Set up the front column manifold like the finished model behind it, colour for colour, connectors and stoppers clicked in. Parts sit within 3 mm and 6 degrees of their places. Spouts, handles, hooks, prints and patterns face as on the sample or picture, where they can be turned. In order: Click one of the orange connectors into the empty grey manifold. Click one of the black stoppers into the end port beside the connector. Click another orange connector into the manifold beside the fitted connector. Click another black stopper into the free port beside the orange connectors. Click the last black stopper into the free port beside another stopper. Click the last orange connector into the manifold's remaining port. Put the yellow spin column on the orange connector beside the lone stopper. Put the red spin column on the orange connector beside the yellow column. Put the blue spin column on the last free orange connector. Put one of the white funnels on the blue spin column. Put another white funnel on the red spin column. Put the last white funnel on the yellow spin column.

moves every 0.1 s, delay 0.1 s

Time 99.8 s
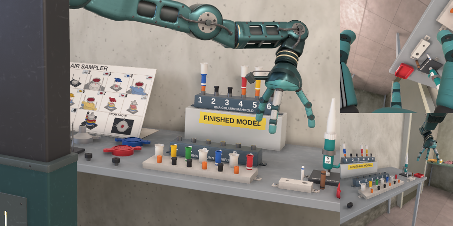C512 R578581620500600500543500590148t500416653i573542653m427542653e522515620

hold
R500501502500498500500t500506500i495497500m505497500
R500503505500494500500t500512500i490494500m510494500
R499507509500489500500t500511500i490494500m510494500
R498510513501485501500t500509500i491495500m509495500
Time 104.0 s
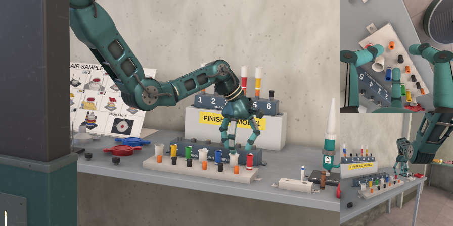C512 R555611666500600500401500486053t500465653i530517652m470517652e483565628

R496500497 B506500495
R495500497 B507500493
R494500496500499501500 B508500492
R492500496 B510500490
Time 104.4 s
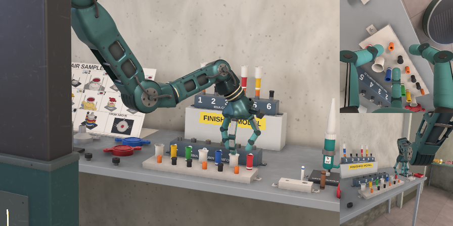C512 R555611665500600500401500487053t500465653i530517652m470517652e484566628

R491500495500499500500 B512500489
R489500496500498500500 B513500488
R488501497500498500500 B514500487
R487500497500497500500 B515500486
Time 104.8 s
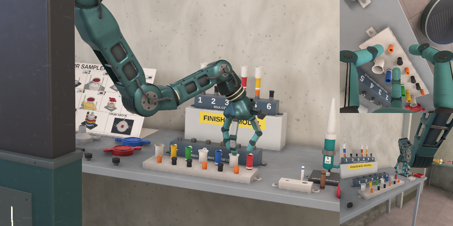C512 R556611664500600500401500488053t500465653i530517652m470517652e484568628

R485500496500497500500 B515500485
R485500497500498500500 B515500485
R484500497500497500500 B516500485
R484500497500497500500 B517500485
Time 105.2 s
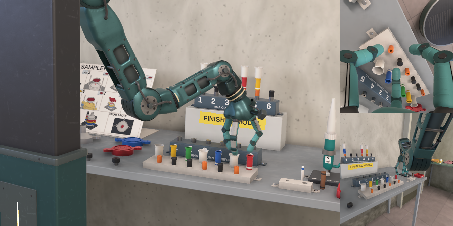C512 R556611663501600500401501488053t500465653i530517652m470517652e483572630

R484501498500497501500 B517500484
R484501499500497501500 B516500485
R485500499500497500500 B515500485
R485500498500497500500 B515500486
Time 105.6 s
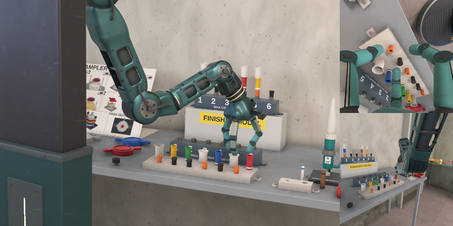C512 R556611664500600500401500488053t500465653i530517652m470517652e483575632

R485500498500497500500 B514500486
R486500500500497500500 B513500488
R487500500 B512500489
R489499501500498500500 B511500490
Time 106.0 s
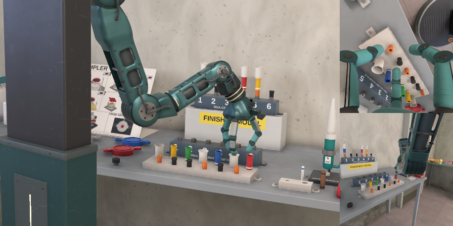C512 R555611664500600500401500488053t500465653i530517652m470517652e483576633

R490500501500498501500 B509500491
R491500501500498501500 B507500493
R493500501500498500500 B506500495
R494500502500498500500 B504500497
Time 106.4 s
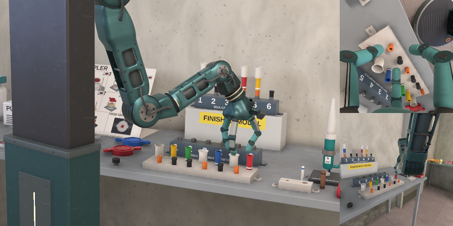C512 R555611665500600500401500487053t500465653i530517652m470517652e483578635

R496500503 B503500498
R497500502500499500500
R499500502
R499500502
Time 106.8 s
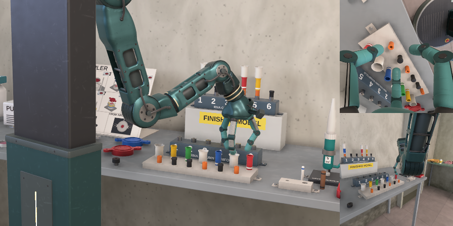C512 R554611666500600500401500486053t500465653i530517652m470517652e483578635

hold
hold
hold
R502505503t500505500i496498500m504498500
R504512506t500510500i491495500m509495500
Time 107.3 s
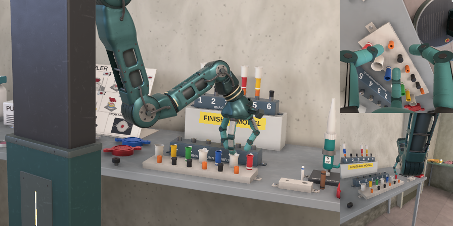C512 R554611667500600500401500486053t500465653i530517652m470517652e483578635

R504522508t500504499i495497499m505497499
R504529507t500512496i484491494m516491494
R502529504t500503500i497499500m503499500
R501525501t500505499i494496498m506496498
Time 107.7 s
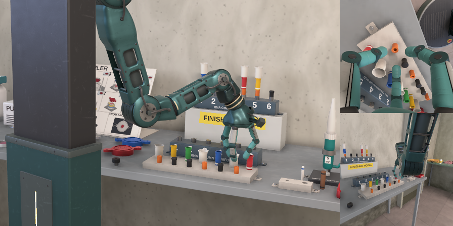C512 R556621670500600500401500486027t500477650i518510650m482510650e482578636

R500517500t500513495i485491493m515491493
R500510500t500498501i503502502m497502502
R500504500
Rt500491504i511507505m489507505
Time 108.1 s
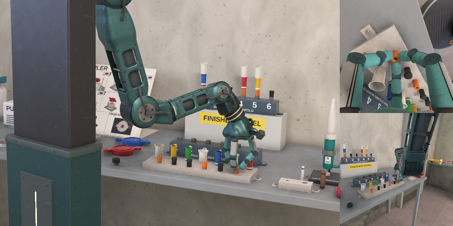C512 R556628670500600500401500486019t500480650i514508650m486508650e482578635

Rt500497502i505503502m495503502
Rm499501500
Rt500503500i497498500m503498500
R501500500t500509500i492495500m508495500
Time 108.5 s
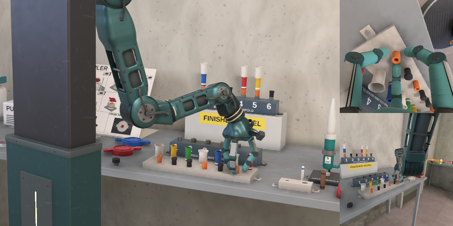C512 R556628670500600500401500486032t500476653i521512653m479512653e482578635

R501501500500501500500t500513500i489494500m510494500
R501501500t500504498i496497498m504498498
Rt500510496i488493494m512493494
Rt500502499i498499499m502499499
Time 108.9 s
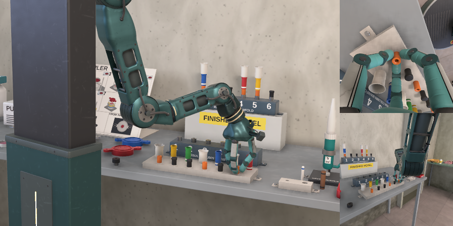C512 R557628670500600500401500487013t500486652i512507651m487507651e482578635

Rt500509497i490494496m509495496
Rt500515493i483490490m517490490
R500498500t500518490i478487485m522487485
R500490500
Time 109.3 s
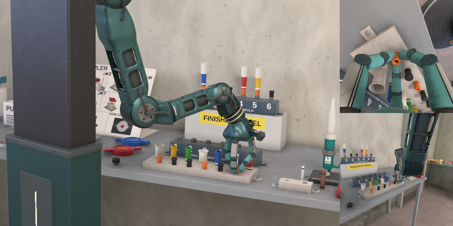C512 R557628670500600500401500487010t500488652i511506651m488507652e482578635

R500480502i479488486m522487485
R501468510
R503460521t500516491i480489486
R505466536
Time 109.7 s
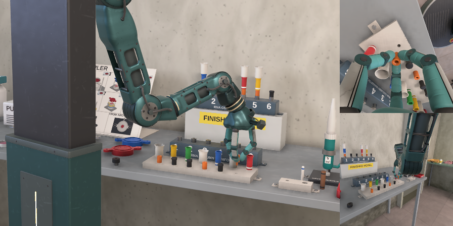C512 R557615674500600500401500487009t500488651i511506651m488507652e486576639

R506478548
R506490554
R506498555
R506502555
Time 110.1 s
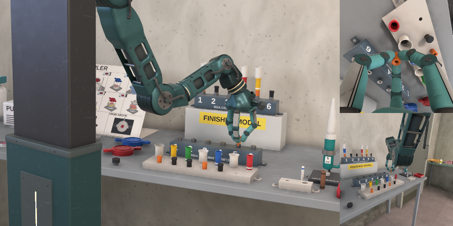C512 R560610693500600500401500487009t500488651i510506651m488507652e493571649

R506503553i480489487m523487485
R505503546
R504505536i479490487
R503506523i479490487
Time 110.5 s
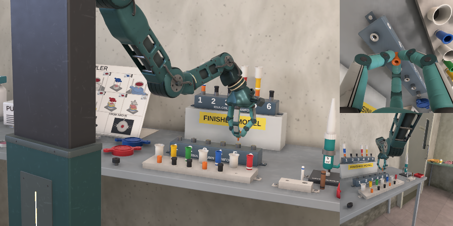C512 R563612716500600499401500487009t500488651i511506651m488507652e501559666

R502506512i479490487
R501503504i479490487
Ri479490487
R500500500i479490487
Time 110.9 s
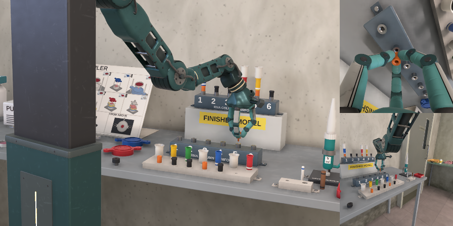C512 R564613719500600500401500487009t500488651i511506651m488507652e502557668

Ri479490487
R500501500t500519489i476488483m526485481
R500503500t500521487i473487480m529484478
R500506499t500522487i473487480
R500507499i473487480m529483478
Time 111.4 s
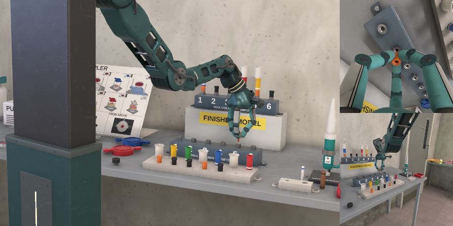C512 R564614720500600500401500487009t500488651i510506651m488507651e502557668

R500507499i473487480
R499508499i473487480m530483477
R499511499i473487480m530483477
R498514498t499521487i473488481m529484478
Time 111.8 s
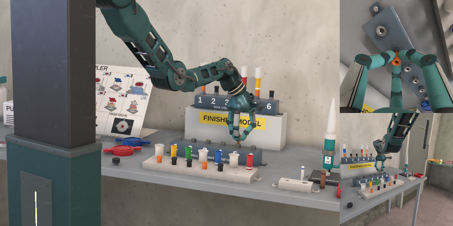C512 R564616719500600500401500487009t500489651i510506651m488507651e502557668

R497515497t499521487i473488481
R497515496t499521487i473488481
R497514497t500522487i474485480m528484479
hold
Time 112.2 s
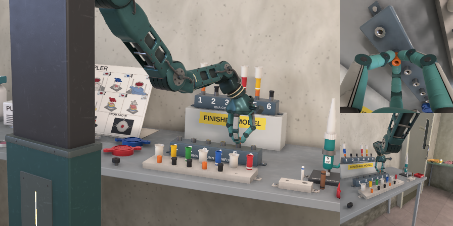C512 R564618719501600501401501487008t500489651i510506651m488507651e501558668

hold
R498509498t500511494i486492491m515491491
R498506499t500500499i499500500m501500500
R499503500t500499500i501500500m499500500
R500501500t500499500i501501500
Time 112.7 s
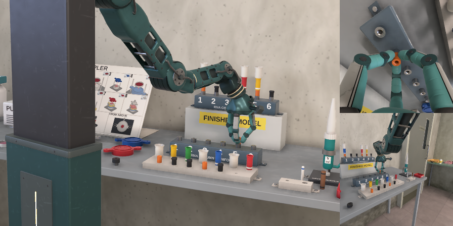C512 R563618719501600501401501487011t500487651i511507651m487508651e501558668

R500500500t500499500i501501500m499501500
Rt500498500i501501500m498501500
Rt500489500i508505500m492505500
Rt500486501i509505501m490506501
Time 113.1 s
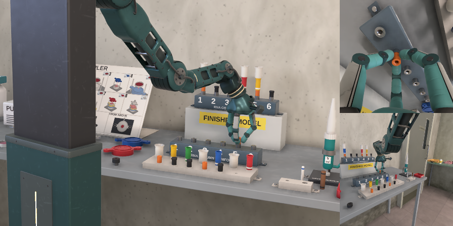C512 R563618719500600500401500487016t500485651i513508651m485509651e502557668

R500498500t500491501m494504501
R500495500m498501501
R499490500
R498486497
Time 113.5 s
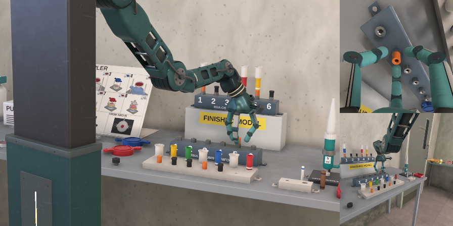C512 R563617719500600500401500487035t500474652i521512652m477513653e502557668

R494485486
R490488474t500503500i498499500m503498500
R486495463t500503499i497498499m504498499
R483501457t500510496i487492494m514492494
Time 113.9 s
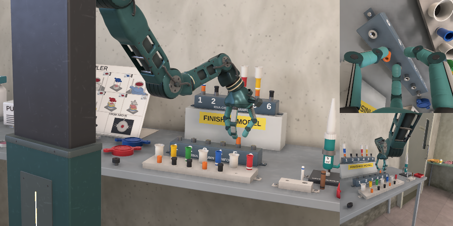C512 R560611712500600500401500487032t500475652i521512652m479512653e499562663

R481505454t500501499i498499499m502499499
R481507455t500507498i492495496m509495496
R482509455t500497502i505503503m495503503
R483510456t500501500i498499500m502499500
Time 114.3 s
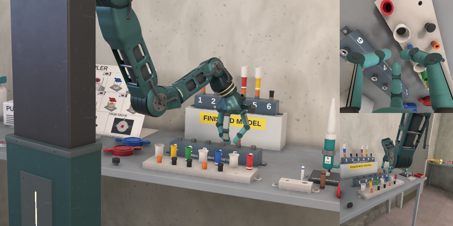C512 R552613692500600500401500487016t500482650i513507649m487507649e489573649

R484516460t500496502i506503503m494503503
R486522466
R491526478
R496526490
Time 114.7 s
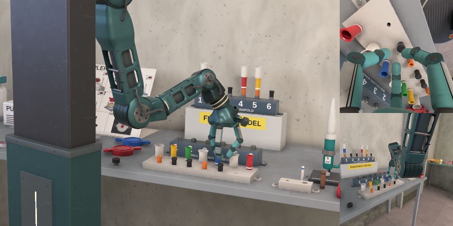C512 R545621676500600500401500487025t500478652i518510652m482510652e477579636

R499520497
R500513499
R500506500
hold
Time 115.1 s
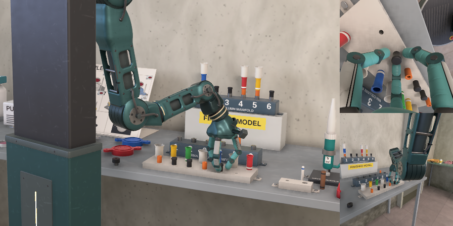C512 R544629675500600500401500487027t500478652i519511652m482511652e474580633

hold
R500500500t500502500i498499500m502499500
Rt500508500i494496500m504498500
Rt500510500i492495500m504498500
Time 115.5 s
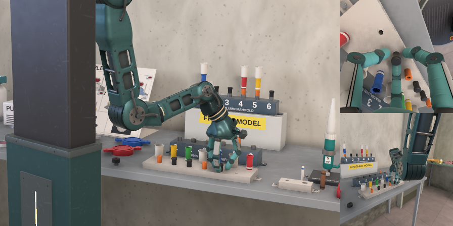C512 R544629675500600500401500487022t500481652i517510652m483510653e474580633

Rt500505500i496498500m504497500
Rt500504500i496498500m504497500
R500499500t500501500i499499500m501499500
R500493500t500507497i490494495m509495495
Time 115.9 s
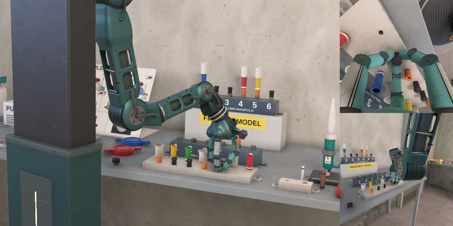C512 R544629675500600500401500487014t500486653i513507653m486508653e474580633

R501484501t500514493i482490489m517490489
R504472505t500516491i480488486m520489487
R509463511i481489488m519489488
R516466521t500514492i482489488
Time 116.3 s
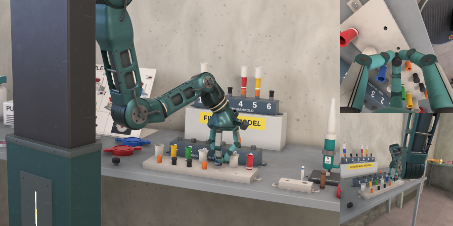C512 R546617677500600500401500487010t500488652i511506652m487508652e478579636

R523475531i481489487m520489487
R527485536t500515492
R529492539
R530498539i480488486m521488486
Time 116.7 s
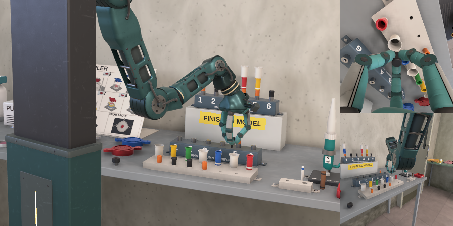C512 R556610689500600500401500487010t500489652i511506652m487508652e488574646

R529501539
R528503537
R527503535
R523504530
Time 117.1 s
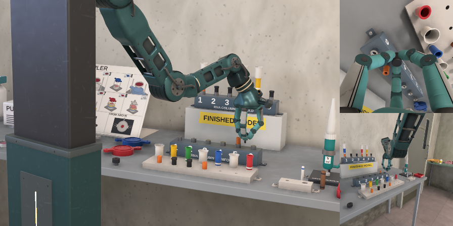C512 R569611705499600499401499487010t500489652i511506652m487508652e501563659

R518505523
R511506514
R505505507
R501503502
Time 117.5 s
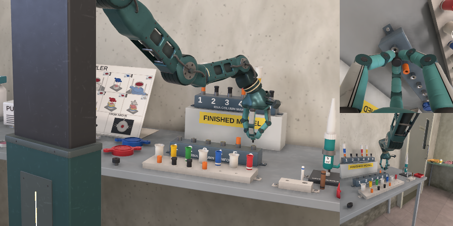C512 R575613714499600499401499487010t500489652i511506652m487508652e509552667

hold
R500501500
hold
hold
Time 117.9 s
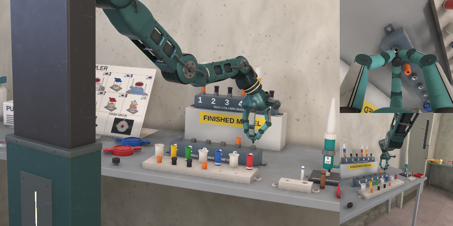C512 R576613714500600500401500487010t500489652i511506652m487508652e510552668

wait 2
R501502499t500521487i473484479m528484479
R502505499t500523485i471483476m530483476
R502506500m530483476
R501507500m530483476
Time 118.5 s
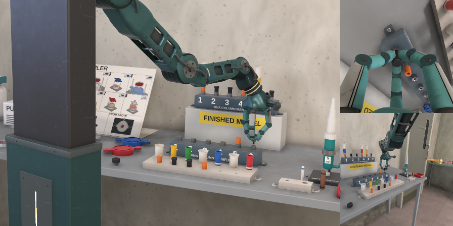C512 R576614714500600500401500487009t500489651i511506651m487508652e510551668

R500508500
R499510500
R499512499
R498513498
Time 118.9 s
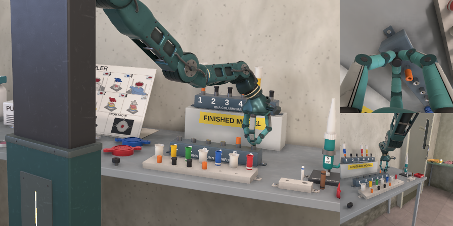C512 R576618714500600500401500487009t500489651i511506651m487507651e511550668

R497516498
R497519498
R497519497
R497520497
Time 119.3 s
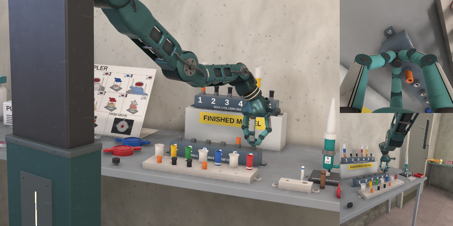C512 R576619714502600501401502487009t500490651i510506650m487507651e511550668

hold
hold
R497514498
R498508499
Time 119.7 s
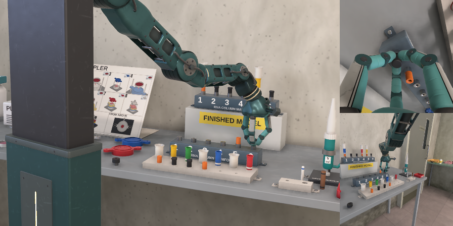C512 R576619714501600502401502487009t500490650i510506650m487508651e511550668

R499503500
R500499500
R500498500
R500497500
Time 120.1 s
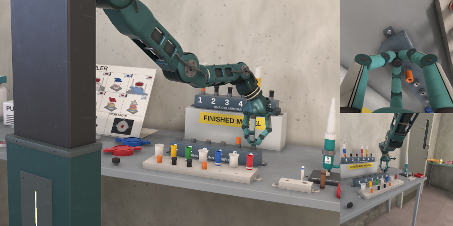C512 R576618714500600500401500487009t500489651i511506651m487508651e510551668

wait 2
R499498500t500517490i477487484m523486484
R499499500t500506497i492495496m509495496
R499500500t500499500i501500500m499500500
Rt500499500
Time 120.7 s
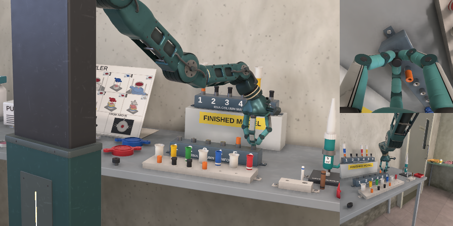C512 R576618714500600500401500487012t500488651i512507652m486508652e510551668

Rt500499499i501501499m499501499
R499500500t500499499i501501499m499501499
R499498500t500493500i505503500m495503500
R499495500t500488501i509505501m492505501
R499489499m494504501
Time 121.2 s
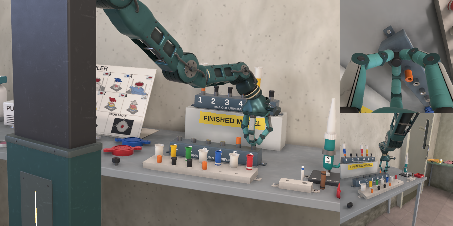C512 R576617714500600500401500487021t500482651i516509651m482510651e510551668

R497484497m497502501
R486482488
R474483478t500502500i498499500m501499500
R464490470i497498499m503498499
